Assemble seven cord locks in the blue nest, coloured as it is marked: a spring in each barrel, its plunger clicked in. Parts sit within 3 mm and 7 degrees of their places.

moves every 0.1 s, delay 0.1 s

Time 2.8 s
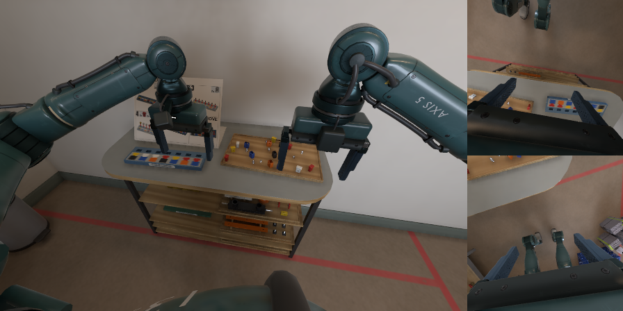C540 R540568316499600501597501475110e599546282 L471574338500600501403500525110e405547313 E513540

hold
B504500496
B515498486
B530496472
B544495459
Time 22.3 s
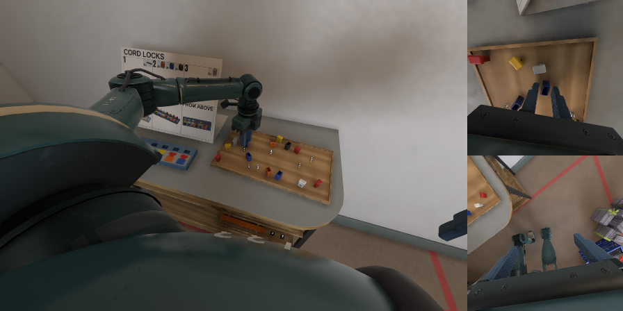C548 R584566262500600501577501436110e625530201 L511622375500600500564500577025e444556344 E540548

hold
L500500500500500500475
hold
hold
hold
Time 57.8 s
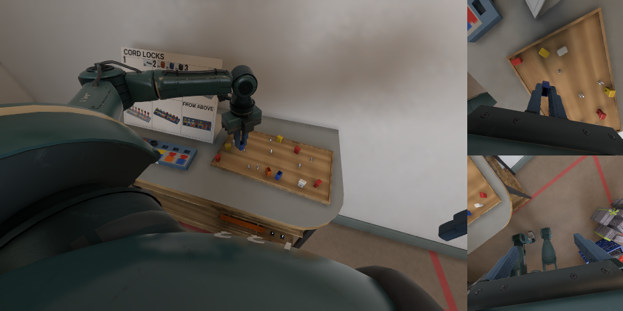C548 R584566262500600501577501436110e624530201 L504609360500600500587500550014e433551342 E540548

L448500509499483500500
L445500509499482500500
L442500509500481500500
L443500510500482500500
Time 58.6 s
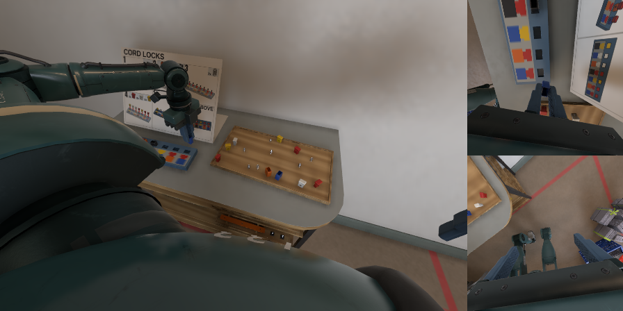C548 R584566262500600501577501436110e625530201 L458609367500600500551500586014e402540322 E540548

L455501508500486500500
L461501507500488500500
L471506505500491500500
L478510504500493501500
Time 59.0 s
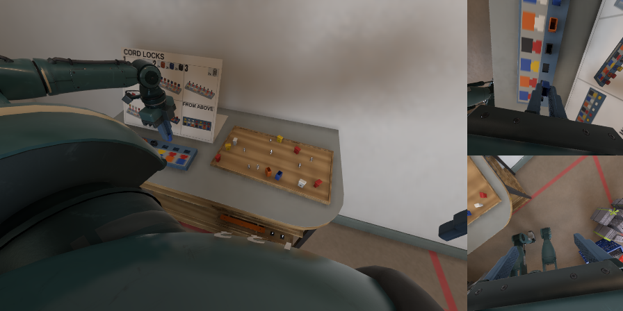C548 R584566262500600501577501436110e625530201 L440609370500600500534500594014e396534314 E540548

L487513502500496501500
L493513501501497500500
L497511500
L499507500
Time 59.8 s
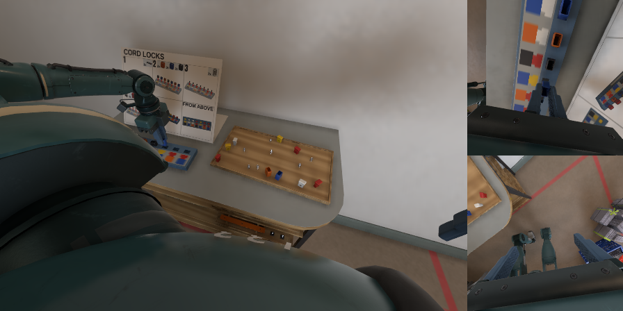C548 R584566262500600501577501436110e624530201 L435616371500600500528500596014e395534313 E540548

hold
L500502500
L500505500
L500507500
L500507500
L500507500
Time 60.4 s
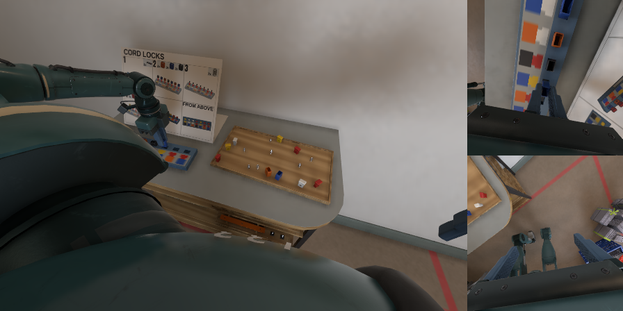C548 R584566262500600501577501436110e625530201 L435618371500600500528500596014e395534314 E540548

L500507500
L500507500
L500508499
L500506499
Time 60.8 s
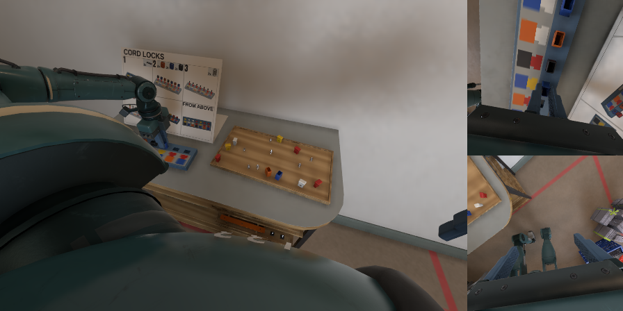C548 R584566262500600501577501436110e624530201 L435621371500600501528499596014e396535315 E540548

L500505500
L499503500
hold
hold
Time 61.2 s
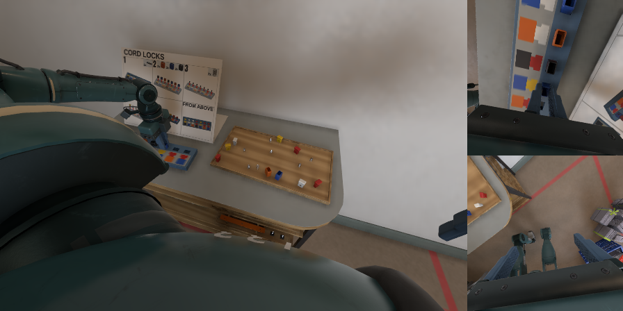C548 R584566262500600501577501436110e624530202 L435622372500600501528499596014e396535315 E540548

L499503499499500500514
L499503500499500500511
hold
hold
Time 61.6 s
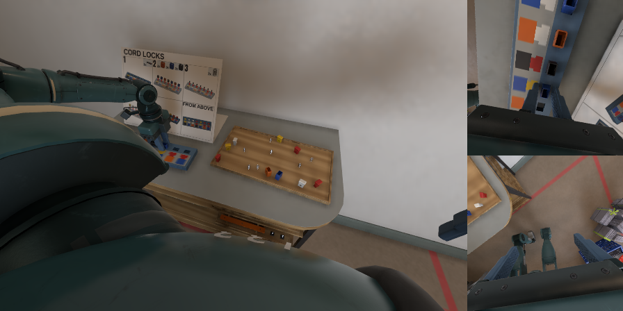C548 R584566262500600501577501436110e625530201 L435623371500600500528500596025e396535315 E540548

L501496500
L500490500
L502483499500501500500
L507478498500503500500e495500494
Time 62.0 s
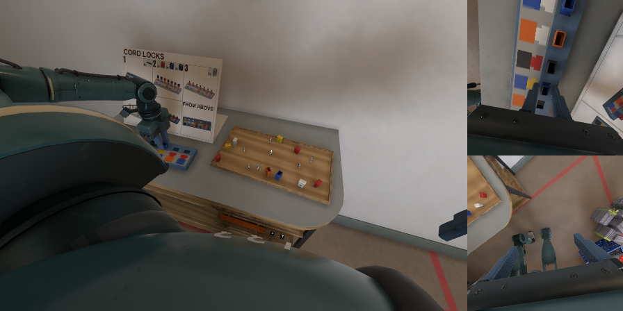C548 R584566262500600501577501436110e625530201 L435621371500600500528500596025e396535315 E540548

L516476495500505500500
L525478492500507500500
L533484488500510500500
L542490486500513500500
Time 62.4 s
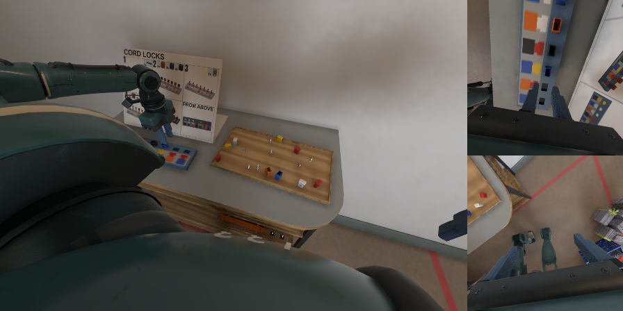C548 R584566262500600501577501436110e625530201 L443611369500600500536500593025e395535314 E540548

L550496483500516500500
L556499481500518500500
L559500479499519500500
L560500479499519500500
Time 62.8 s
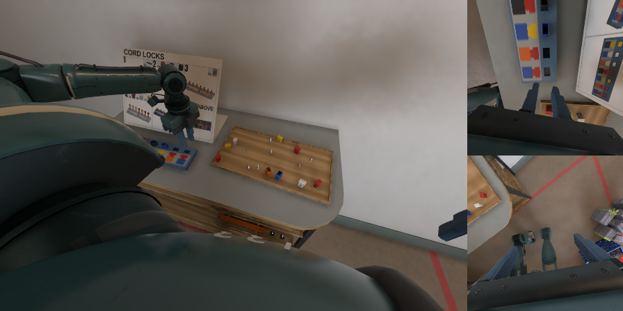C548 R584566262500600501577501436110e625530201 L464609362500600500556500583025e400539320 E540548

L559500480500519500500
L560500479500519500500
L558500480500518500500e544516528
L559500480500518499500
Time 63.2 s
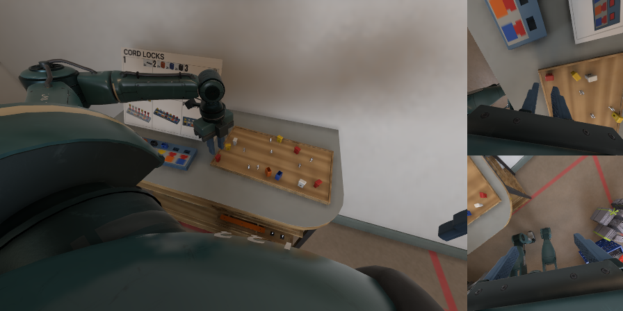C548 R584566262500600501577501436110e625530201 L489609353499600500577501564025e414547333 E540548

L558500481500518499500
L554501481500517500500
L549500483500516500500
L543500485500514500500
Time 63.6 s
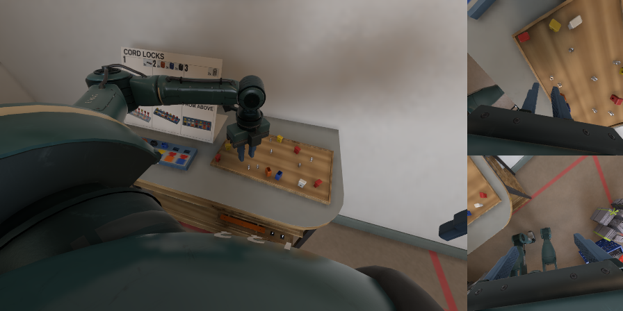C548 R584566262500600501577501436110e624530201 L512609345499600500590500543025e435553342 E540548

L535502488500511499500
L526506491500508499500
L517510495500506500500
L510513497500503500500e511504500
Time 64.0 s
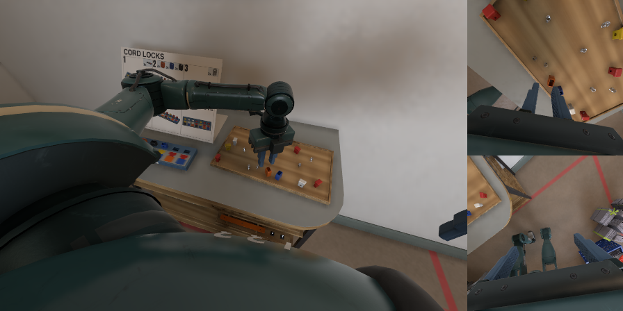C548 R584566262500600501577501436110e624530201 L526611340500600500596500529025e450556345 E540548

L505512498e505502500
L502509499
L500505500
L500503500
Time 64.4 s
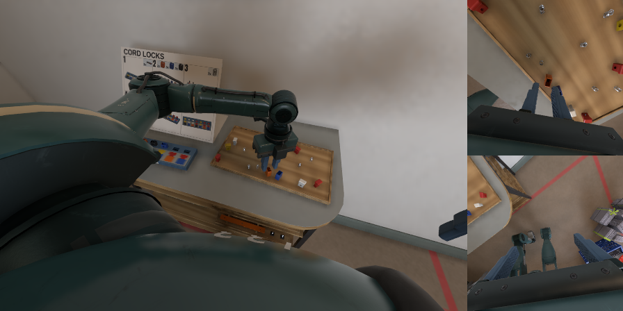C548 R584566262500600501577501436110e625530201 L528615340500600500596500528025e453557345 E540548

L500502500
hold
hold
hold
L501502503
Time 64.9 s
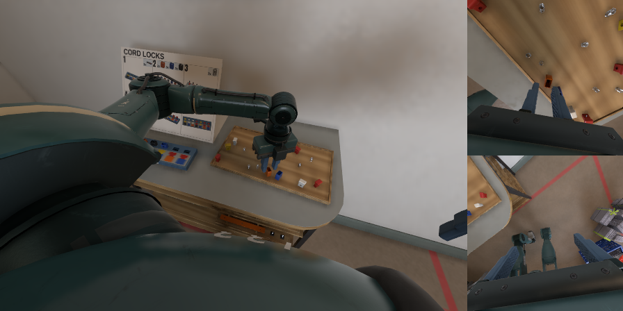C548 R584566262500600501577501436110e625530201 L528616340500600500596500528025e453558345 E540548

L502505506
L502506506
L501505503
L501507501
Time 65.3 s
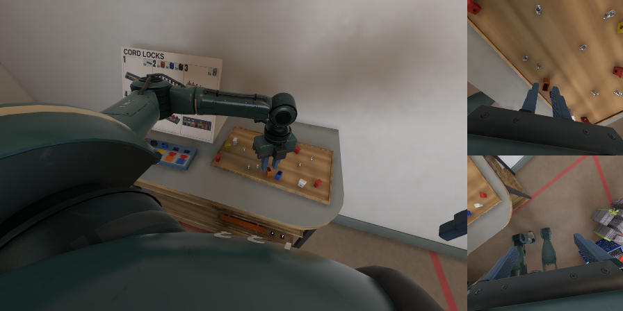C548 R584566262500600501577501436110e624530201 L529618342500600500596500528025e454558345 E540548

L500510500
L500509500
L500507500
hold
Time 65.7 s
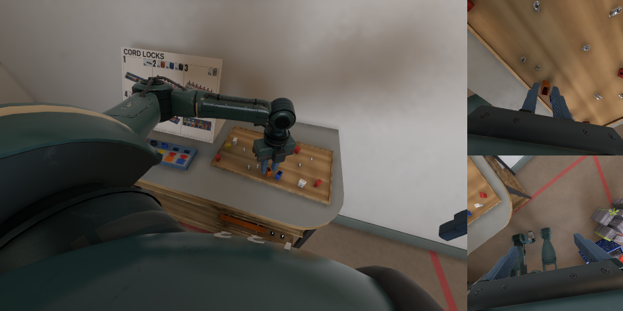C548 R584566262500600501577501436110e625530201 L529621342500600500596500528025e454560344 E540548

L500502500
hold
L500500500500500500475
L500500500
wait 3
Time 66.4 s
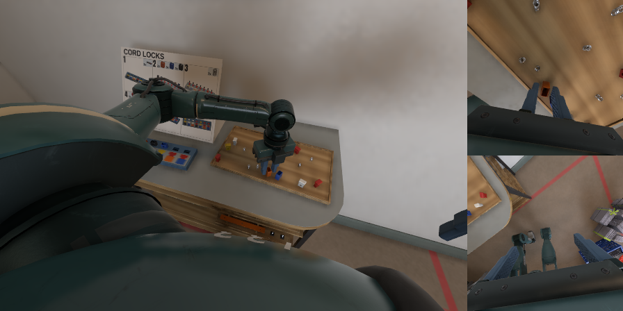C548 R584566262500600501577501436110e625530201 L529622342500600500596500528025e454560344 E540548

hold
hold
hold
L500497500
L500492500
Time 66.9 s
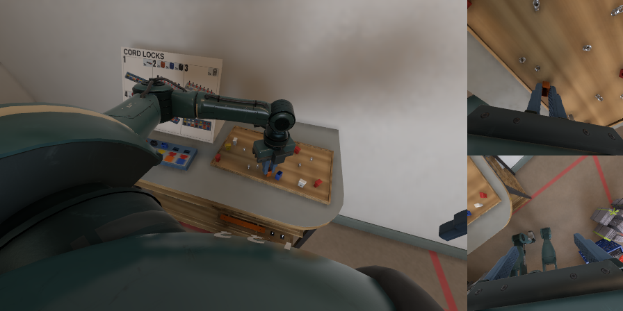C548 R584566262500600501577501436110e625530201 L529622342500600500596500528014e454560344 E540548

L500485500
L500480500
L500479500
L500483500
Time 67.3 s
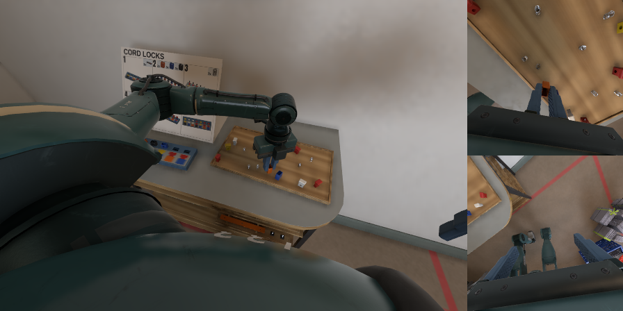C548 R584566262500600501577501436110e625530201 L529617342500600500596500528014e454558345 E540548

L500489500
hold
hold
hold
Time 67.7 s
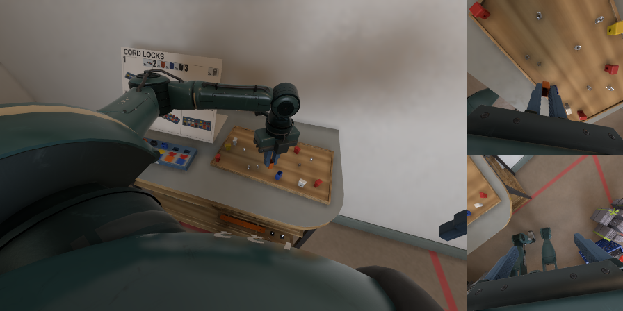C548 R584566262500600501577501436110e625530201 L529611342500600500596500528014e454556345 E540548

L496496502500499500500
L489493504500496500500
L480493507500493500500
L471496509500490500500
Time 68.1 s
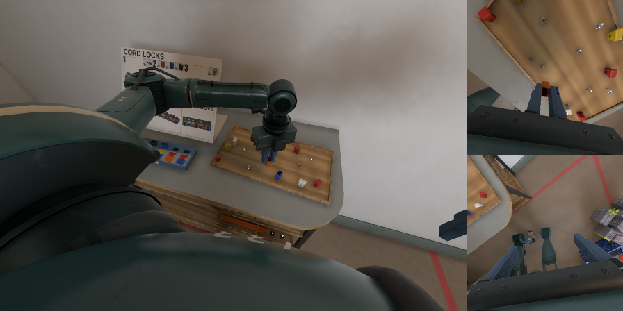C548 R584566262500600501577501436110e624530201 L526610343500600500595500531014e451556345 E540548

L461499512500486500500
L453500515500483500500
L446500517500481500500
L441500518500480500500
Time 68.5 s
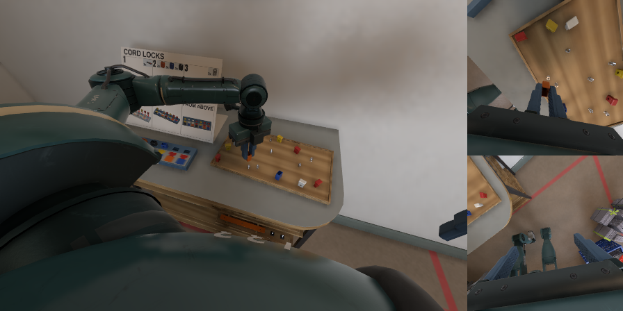C548 R584566262500600501577501436110e624530201 L511609347500600500588500547014e436553342 E540548

L440500519499479501500
L439500520499479501500
L439500520500478500500
L440500519500479500500
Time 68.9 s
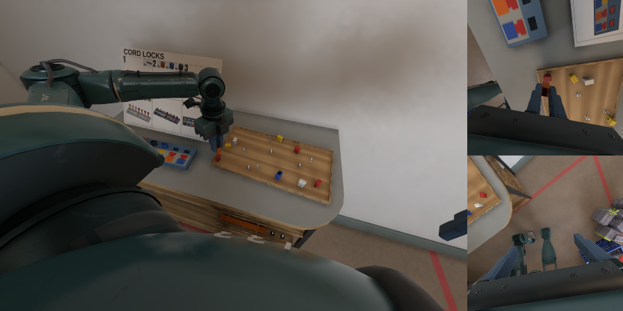C548 R584566262500600501577501436110e625530201 L483609356500600500567500574014e415547333 E540548

L442500519500479500500
L446500518500481501500
L452500516500483501500
L459502513500486501500
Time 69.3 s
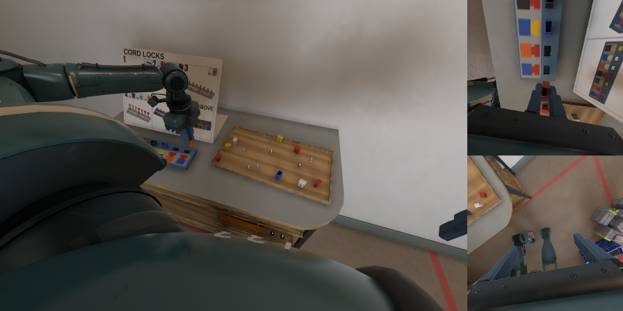C548 R584566262500600501577501436110e625530201 L459609364500600500543500590014e401539321 E540548

L469506510500489500500
L477510507500492500500
L486512505501495500500
L492513503
